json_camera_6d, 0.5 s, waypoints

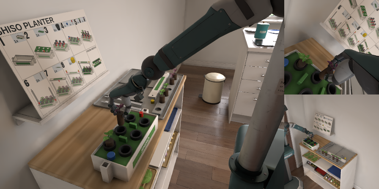R -84 70 712, -5 84 54, -91 -26 32, 21, tips 16 28 124, 21 65 125, 4 64 125. Base. Camera 1438, -4 -86 -51
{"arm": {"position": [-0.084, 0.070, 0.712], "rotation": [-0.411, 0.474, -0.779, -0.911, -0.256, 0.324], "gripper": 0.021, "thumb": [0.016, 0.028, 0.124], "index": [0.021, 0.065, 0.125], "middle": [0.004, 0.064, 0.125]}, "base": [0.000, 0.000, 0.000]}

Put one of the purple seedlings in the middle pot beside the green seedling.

{"arm": {"position": [-0.085, 0.087, 0.713], "rotation": [-0.403, 0.476, -0.782, -0.914, -0.252, 0.318], "gripper": 0.007, "thumb": [0.016, 0.032, 0.123], "index": [0.021, 0.062, 0.124], "middle": [0.004, 0.063, 0.124]}, "base": [0.000, 0.000, 0.000]}
